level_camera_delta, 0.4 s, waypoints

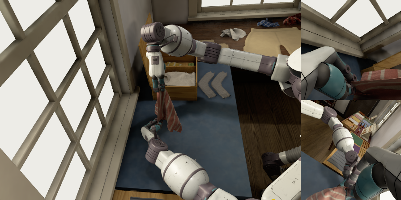R -35 726 875, 1 100 0, -10 0 -99, 0, tips 18 46 154, 30 60 154, 6 61 155. L -63 949 865, 50 23 83, 84 -37 -40, 0, tips 21 -51 153, 35 -59 154, 6 -59 153. Base. Camera 1156, -8 67 74, 99 11 0

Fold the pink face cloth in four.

R499509519500501500500t504515496i498492498m500494497 L497489483490503510500t504475489i493515493m501506497
